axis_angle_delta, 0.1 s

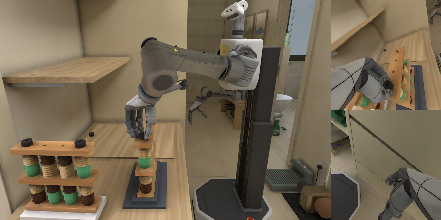R 223 -246 792, -38 0 -93, 93 2 -38, 104, tips 9 -10 133, 25 112 135, 7 113 135, -11 113 131. L 527 734 1117, 0 0 -100, -64 77 0, 21, tips 16 -32 134, 25 -71 136, 6 -68 136, -11 -64 131. Base. Camera 445 1361 1400, 2 -95 -31, -100 -2 -1

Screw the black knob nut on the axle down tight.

right position: 0.0 0.0 0.0; index: 0.0 0.0 0.0; middle: 0.0 0.0 0.0; ring: 0.0 0.0 0.0
left position: -0.2 -0.1 0.2; rotation: 0.43 0.90 -0.03 0.1; gripper: 0.6; thumb: 0.0 -1.4 -0.4; index: -0.1 1.1 -0.3; middle: 0.0 0.4 -0.1; ring: 0.0 -0.1 0.0
base: 0.0 0.0 0.0
